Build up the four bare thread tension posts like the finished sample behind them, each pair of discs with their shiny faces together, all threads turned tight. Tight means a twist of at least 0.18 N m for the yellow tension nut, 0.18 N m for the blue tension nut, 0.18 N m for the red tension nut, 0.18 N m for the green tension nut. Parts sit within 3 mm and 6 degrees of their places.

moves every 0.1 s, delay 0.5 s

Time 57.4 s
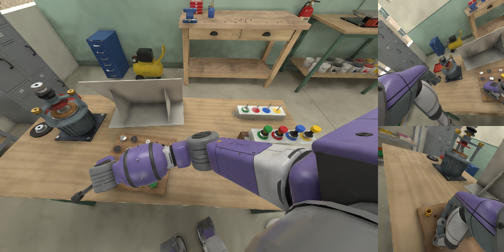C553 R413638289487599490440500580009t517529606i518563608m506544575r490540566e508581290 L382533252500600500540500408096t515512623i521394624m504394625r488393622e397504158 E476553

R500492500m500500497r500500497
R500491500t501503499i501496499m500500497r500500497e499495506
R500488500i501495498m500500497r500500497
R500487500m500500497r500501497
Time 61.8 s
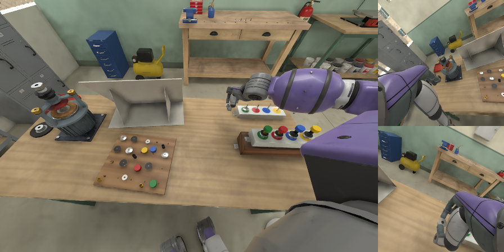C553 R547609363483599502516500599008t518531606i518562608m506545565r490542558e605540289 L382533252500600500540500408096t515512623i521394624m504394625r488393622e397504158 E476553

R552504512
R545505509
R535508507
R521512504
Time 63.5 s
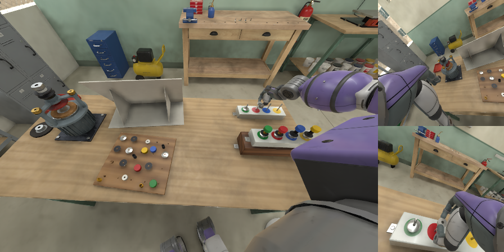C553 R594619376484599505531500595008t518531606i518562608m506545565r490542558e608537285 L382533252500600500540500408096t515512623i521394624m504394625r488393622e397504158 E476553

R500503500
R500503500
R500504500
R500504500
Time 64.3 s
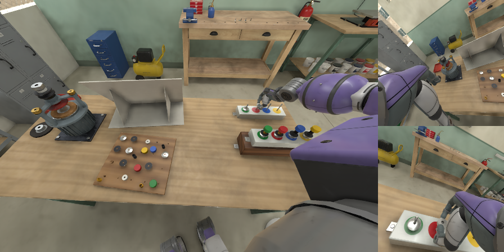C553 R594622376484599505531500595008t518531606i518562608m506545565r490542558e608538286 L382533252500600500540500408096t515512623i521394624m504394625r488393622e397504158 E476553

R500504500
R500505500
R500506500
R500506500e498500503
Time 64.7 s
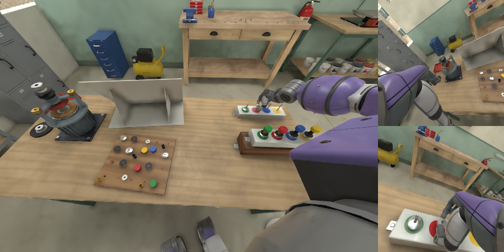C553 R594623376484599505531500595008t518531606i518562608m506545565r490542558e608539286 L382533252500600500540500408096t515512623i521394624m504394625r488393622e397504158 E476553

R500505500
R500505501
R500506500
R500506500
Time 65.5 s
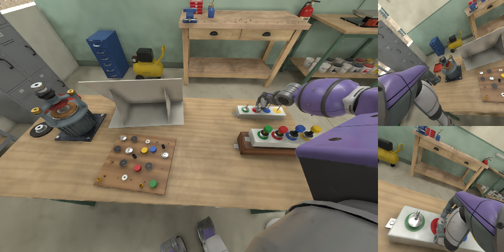C553 R594627376484599505531500595008t518531606i518562608m506545565r490542558e606541287 L382533252500600500540500408096t515512623i521394624m504394625r488393622e397504158 E476553

R500501500
hold
hold
Rt500501500i500497499
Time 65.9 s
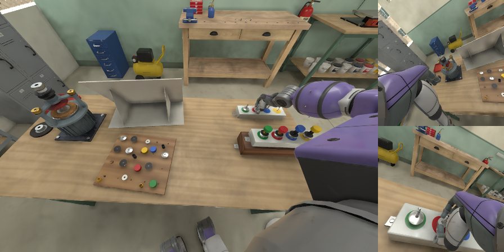C553 R594630376484599505531500595008t518531606i518562608m506545565r490542558e606542288 L382533252500600500540500408096t515512623i521394624m504394625r488393622e397504158 E476553

Rt499500500i500499500
Rt500499500i500501500
Rt500498500i500502500
Rt500497500i500502499
Rt500497500i500503500
Rt499492500i499508500m500499504r500499503
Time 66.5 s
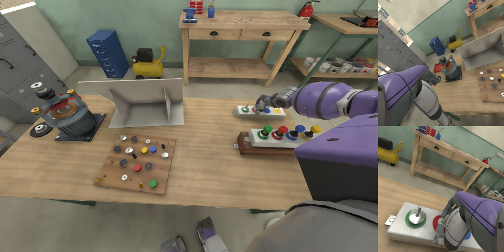C553 R594631376484599505531500595008t518531606i518562608m506545565r490542558e605543288 L382533252500600500540500408096t515512623i521394624m504394625r488393622e397504158 E476553

Rt499490502i499510500m500499506r500499505
Rt499493500m500500506r500499506
Rm500500505r500499505
hold
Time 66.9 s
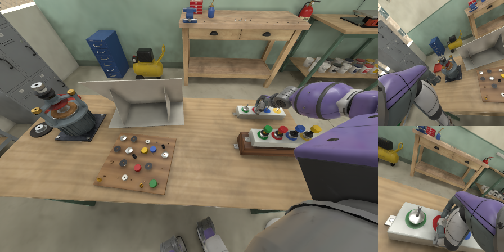C553 R594631376484599505531500595011t517529607i518564608m506545565r490542558e605543288 L382533252500600500540500408096t515512623i521394624m504394625r488393622e397504158 E476553

Rm500499502r500500502
R500497500m500500501
R500491500m500500501
R500479500
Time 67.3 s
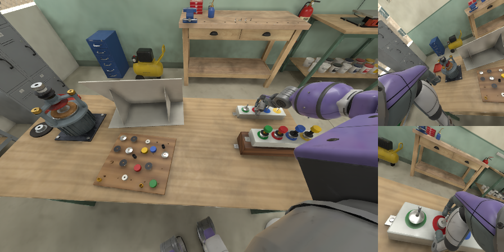C553 R594631376484599505531500595025t516519608i517574608m506544570r490541562e605543288 L382533252500600500540500408096t515512623i521394624m504394625r488393622e397504158 E476553

R500467500
R497465499
R491471498
R481482497
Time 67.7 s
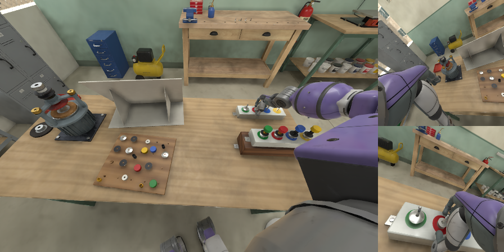C553 R594630376484599505531500595026t516519607i517575608m506543573r490540566e605542288 L382533252500600500540500408096t515512623i521394624m504394625r488393622e397504158 E476553

R469492495
R458498491500498500500
R451500488500495500500
R448501486500493500500
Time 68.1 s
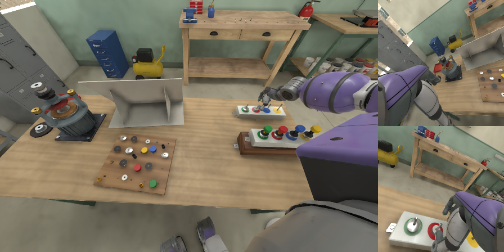C553 R593619376484599505531500595026t516519607i517575608m506544574r490540566e608536285 L382533252500600500540500408096t515512623i521394624m504394625r488393622e397504158 E476553

R447502484500491500500
R449502483500489500500
R449502482500488500500
R449503481499488500500
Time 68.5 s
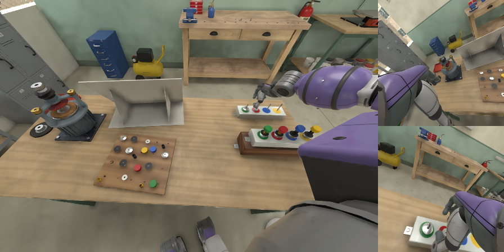C553 R581614373484599505530500595026t516519607i517575608m506544574r490540566e609534285 L382533252500600500540500408096t515512623i521394624m504394625r488393622e397504158 E476553

R449503479499488501500e490512510
R450503478500488501500
R450503477500488500500
R451504476500488500500
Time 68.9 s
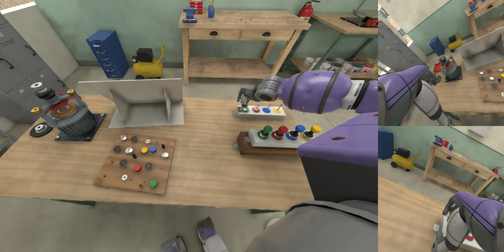C553 R558614367484599503517500599026t516519607i517575608m506544574r490540566e607538287 L382533252500600500540500408096t515512623i521394624m504394625r488393622e397504158 E476553

R452504476500488500500
R453504476500488500500
R452504475500488500500e479518512
R452504475500488500500
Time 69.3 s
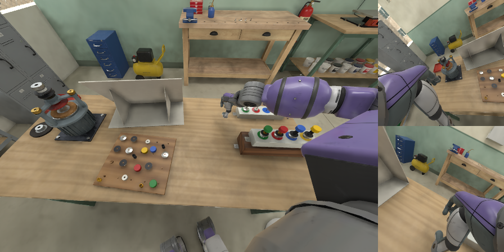C553 R537615358483599500500500600026t516519607i517575608m506544574r490540566e603544291 L382533252500600500540500408096t515512623i521394624m504394625r488393622e397504158 E476553

R451504475499488500500
R453504475499488500500
R453504475500488501500
R451504474500488501500e467518511
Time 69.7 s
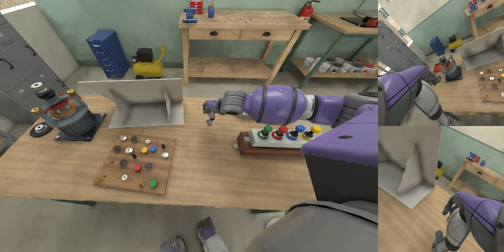C553 R515617348484599497482500598026t516519607i517575608m506544574r490540566e596553296 L382533252500600500540500408096t515512623i521394624m504394625r488393622e397504158 E476553

R451504475500488500500e464516511
R452504476500488500500e462515509
R452504475500488500500e461514506
R452504475500488500500e460513505
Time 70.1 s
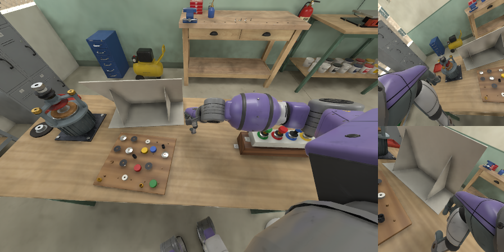C553 R495619337485599494464500593026t516519607i517575608m506544574r490540566e584561301 L382533252500600500540500408096t515512623i521394624m504394625r488393622e397504158 E476553

R452504474500488500500e458511503
R451504474500489500500e457510502
R451503475500490501500e456508499
R452505474500492501500e455507496
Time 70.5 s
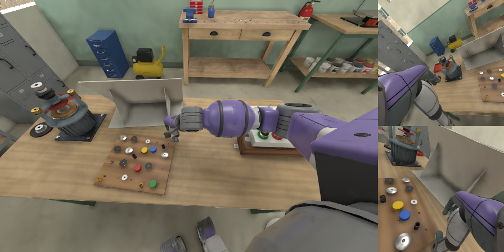C553 R474620327486599491448500585026t516519607i517575608m506544574r490540566e569569305 L382533252500600500540500408096t515512623i521394624m504394625r488393622e397504158 E476553

R452504475500494501500
R455507476
R460510478500499500500
R471513484
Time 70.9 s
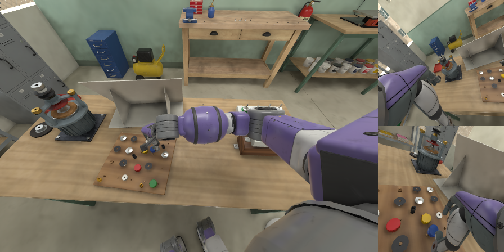C553 R453622316488599489434500575026t516519607i517575608m506544574r490540566e551574307 L382533252500600500540500408096t515512623i521394624m504394625r488393622e397504158 E476553

R483514491
R494511497
hold
hold
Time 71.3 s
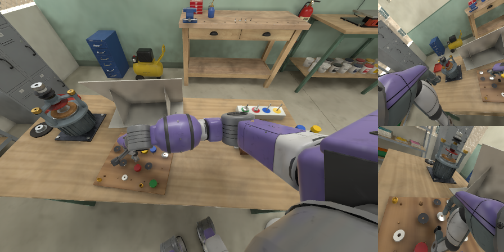C553 R432624305489599488427500569026t516519607i517575608m506544574r490540566e531577304 L382533252500600500540500408096t515512623i521394624m504394625r488393622e397504158 E476553

hold
R501503500
R501506500
R501510499e501501500
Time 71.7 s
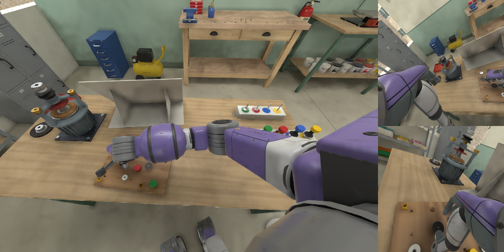C553 R423630301489599488427500568026t516519607i517575608m506544574r490540566e522579299 L382533252500600500540500408096t515512623i521394624m504394625r488393622e397504158 E476553

R501513499
R501511500
R500508500
hold
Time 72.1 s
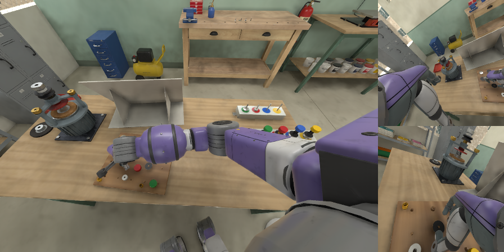C553 R424631301489599488427500569026t516519607i517575608m506544574r490540566e522580299 L382533252500600500540500408096t515512623i521394624m504394625r488393622e397504158 E476553

hold
hold
Rt500505500i500495500
hold
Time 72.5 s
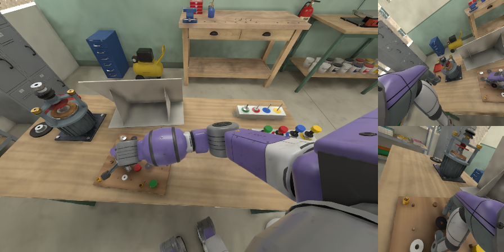C553 R424635301489599488427500569026t516519607i517575608m506544574r490540566e523580298 L382533252500600500540500408096t515512623i521394624m504394625r488393622e397504158 E476553

Rt501504500i501495500
Ri501495500
Ri501495500
Rt500502500i500499500
Rt500504500
